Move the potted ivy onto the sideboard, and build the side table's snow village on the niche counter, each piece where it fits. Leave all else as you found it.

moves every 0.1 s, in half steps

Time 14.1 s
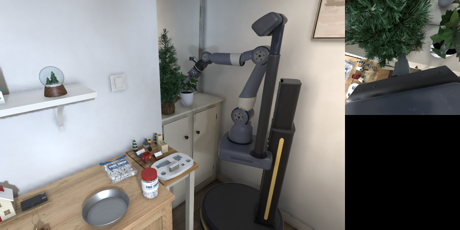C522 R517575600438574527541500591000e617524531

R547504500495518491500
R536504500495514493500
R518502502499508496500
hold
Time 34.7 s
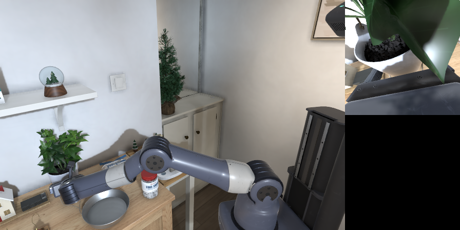C522 R376648432446542573580500559102e484585389

hold
R503496501
hold
hold
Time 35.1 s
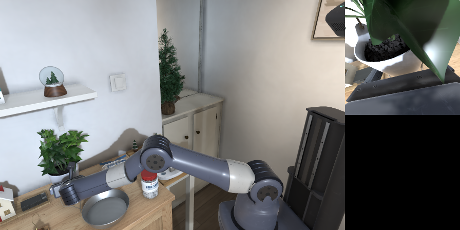C522 R376648432446543573580500559102e484584388

R503504501
R500510500
R500514500
R502512499
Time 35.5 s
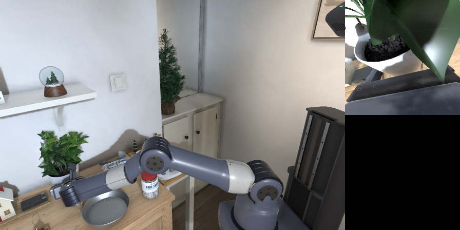C522 R376650432446543573580500559102e483586388

hold
hold
R503500501
hold
R503500501500500500510
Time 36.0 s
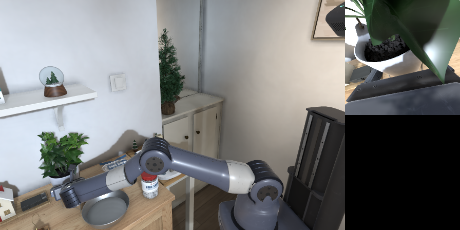C522 R376651432446542573580500559105e483586388

hold
hold
hold
R503496497
R515488482
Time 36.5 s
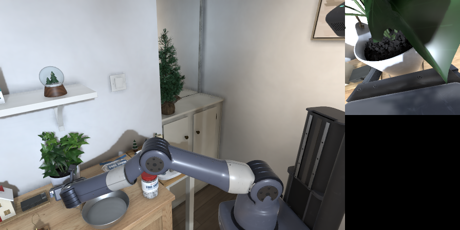C522 R377651432446542573580500559110e483586388

R527480467
R532474459
R535468454
R538456453
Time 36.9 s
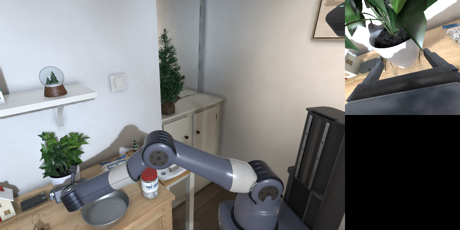C522 R383646423446542573580500560110e487576384

R540442450
R543432447
R544428444
R540434450
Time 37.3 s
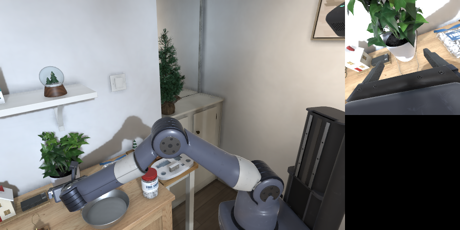C522 R391632411446542573580500560110e495563378

R535446456499500498500
R538466453499496490500
R543480442500492481500
R553490433500488475500
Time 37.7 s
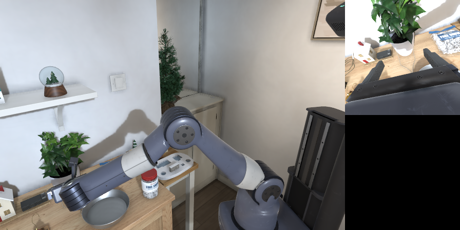C522 R400624400447546571578494562110e503554374

R561496426498484469500
R566498424497482467500
R566500428497482467500
R565500426497480467500
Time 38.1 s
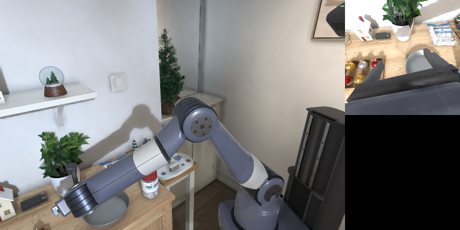C522 R413624383450559563566478572110e512546369

R566496422498478469460
R565492420496476470460
R566490417496476470460
R564488418494476472460
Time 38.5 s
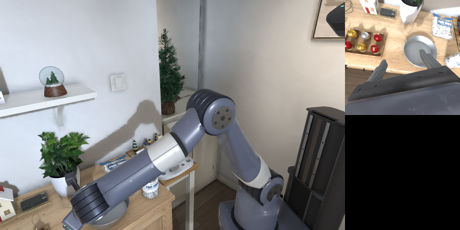C522 R427622366455571554546467582086e522540366

R563488419494476472460
R563486421495474474460
R565484420493472475461
R566482422493472475500
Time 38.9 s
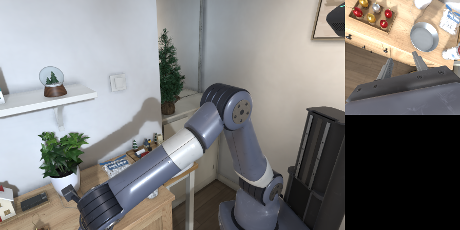C522 R441619348460581542522464591050e530536364

R563484427493472475500
R560484434493472475500
R558486441493472475500
R554488447491472475500
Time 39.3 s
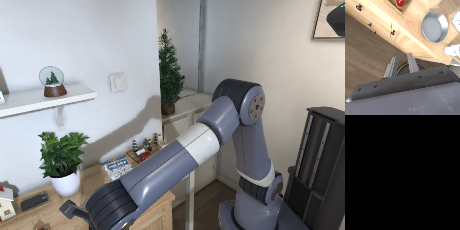C522 R454616333468590531496466594029e536533363

R548490456492470477500
R542490462492470477500
R539490467492472477500
R531492472492472477500
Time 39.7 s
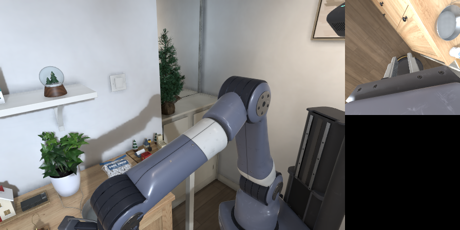C522 R463614324479596520470474592029e539532363

R524494479490472478500
R517496483488472479500
R516494484488472479500
R515492482487474481500
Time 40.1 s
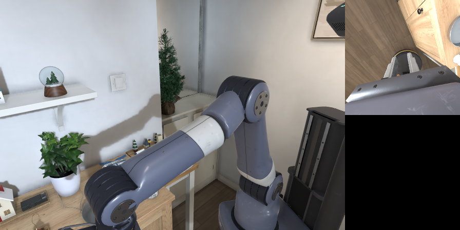C522 R468613319492599509447488584029e538532364

R517492481488476485500
R517490481490480491500
R517492481493486492500
R511494488
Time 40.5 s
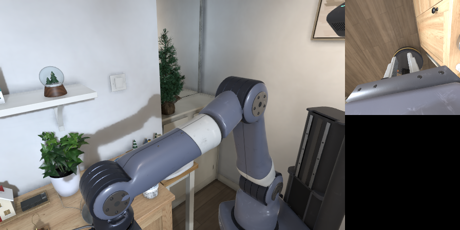C522 R471611314500600501435499576029e537532364

hold
hold
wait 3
R503498503
R504498505
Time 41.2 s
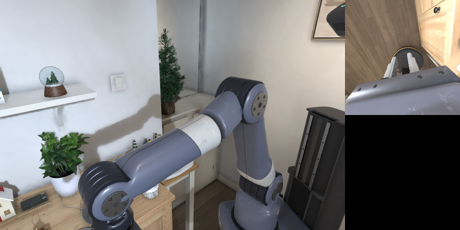C522 R472611314501600501434500576029e537532364

hold
hold
hold
B499498500
B494492500
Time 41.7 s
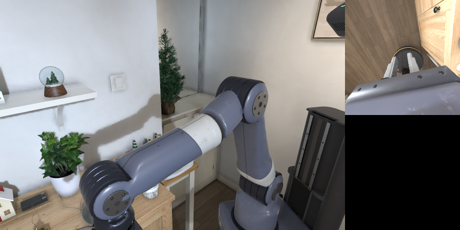C522 R472611314500600501434500576029e538532364

B488483500
B481474500
B476467499
B471460499
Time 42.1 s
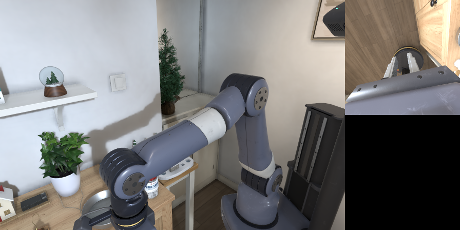C522 R476611324501600501434500576029e543532376

B467454500
B464450500
R501498502 B462446499
B461446499
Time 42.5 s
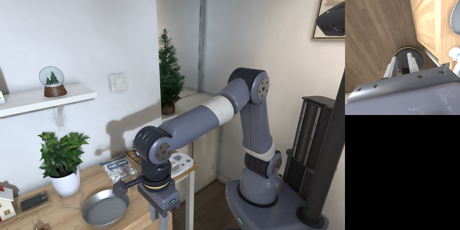C522 R488611350500600500435500576029e554532400

B461446499
B462448499
B465451500
B468456500
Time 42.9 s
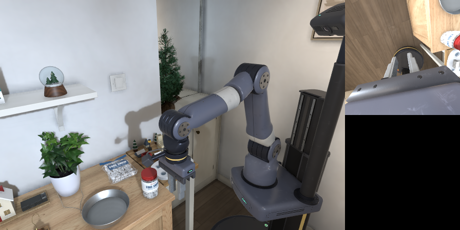C522 R500611375500600500435500576029e565532425

B473462499
B479470499
B484478500
B490487500
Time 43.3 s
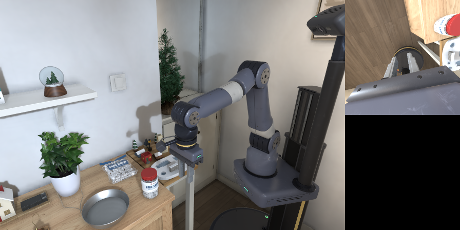C522 R507611391500600500435500576029e573532440

B497494500
B499492500
B498482500
B496469500
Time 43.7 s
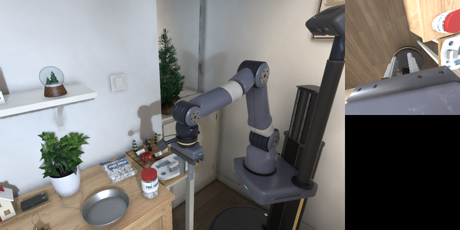C522 R507612395500600501435500576029e573532445

B495458499
B494450499
B493444499
B493439499
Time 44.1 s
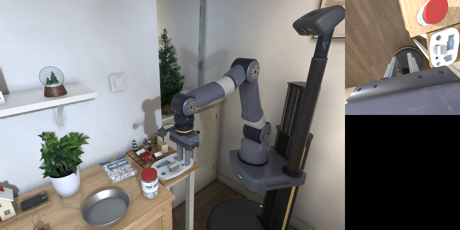C522 R505611417500600501435500576029e572532466

B492436499
B492436499
B492437499
B493441499
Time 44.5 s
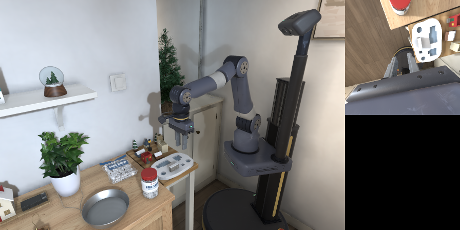C522 R504611442500600500435500576029e570532494

B494447500
B495455500
B496464499
B497475499
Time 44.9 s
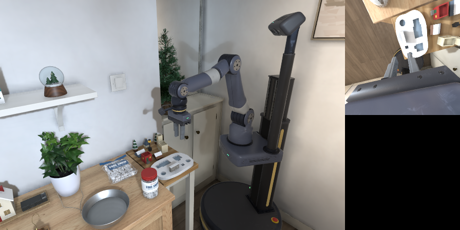C522 R502611464500600500435500576029e569532514

B498487500
hold
hold
hold
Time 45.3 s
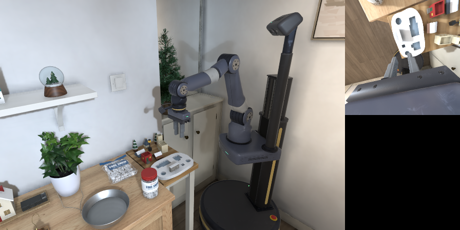C522 R502611469500600500435500576029e568532518

hold
R501502502
R499520498
R497542497
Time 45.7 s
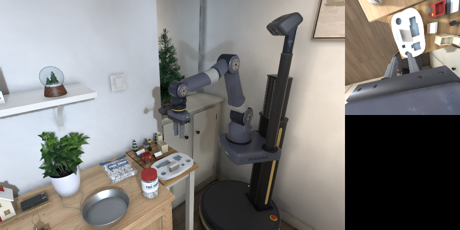C522 R502612469500600500435500576029e568533517

R494566494
R491580493
R490588491
R490588491
